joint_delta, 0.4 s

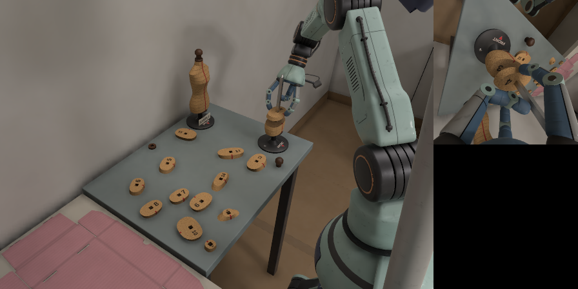R joints 56 38 85 27 78 -152, 321 -350 954, 7 49 -87, 10 86 50, 49, tips 0 28 102, 31 16 148, -31 15 148. Torso joints 261. Base. Camera 37 634 1576, 37 -70 -61, -88 -48 1

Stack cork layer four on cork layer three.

R496519509504470491485t500500500i493498498m506499499
